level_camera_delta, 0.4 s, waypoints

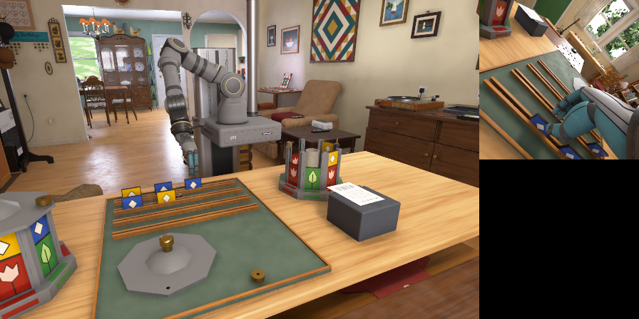R -150 302 810, 0 100 0, 37 0 -93, 18, tips 13 24 105, 18 54 105, 4 55 106. Base. Camera 381, -1 32 95, 100 2 0

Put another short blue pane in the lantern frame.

R500504501500500500501t500500500i500500500m500500500 B500500500
